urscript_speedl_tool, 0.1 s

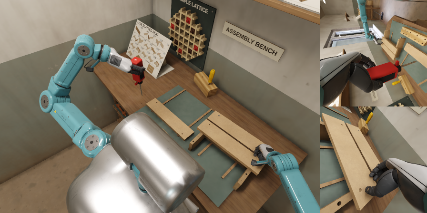R 457 834 372, 0 100 0, 32 0 95, 29, tips 14 25 124, 24 70 125, 6 68 125. L -102 508 646, 50 61 61, -77 0 64, 36, tips 16 -21 124, 24 -72 126, 6 -71 125. Base. Camera 959, 0 77 64, 100 0 0

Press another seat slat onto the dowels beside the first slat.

speedl(in_tool([0.000, 0.000, 0.000, 0.00, 0.00, 0.00]), a=5) # right
rq_move(183) # right
set_thumb([0.000, 0.000, 0.000]) # right
set_index([0.000, 0.000, 0.000]) # right
set_middle([0.000, 0.000, 0.000]) # right
speedl(in_tool([0.000, 0.000, 0.000, 0.00, 0.00, 0.00]), a=5) # left
rq_move(201) # left
set_thumb([0.000, 0.000, 0.000]) # left
set_index([0.000, 0.000, 0.000]) # left
set_middle([0.000, 0.000, 0.000]) # left
set_base([0.000, 0.000, 0.00])
